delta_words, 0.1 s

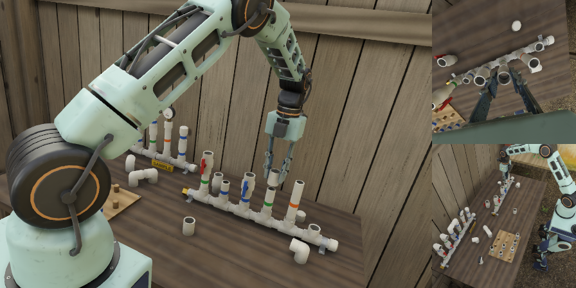R 224 370 740, 1 100 -2, 84 -2 -54, 32. Base. Camera 564, 5 37 93, 99 -12 0

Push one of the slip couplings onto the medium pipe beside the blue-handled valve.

R down 3 away 1 close 11
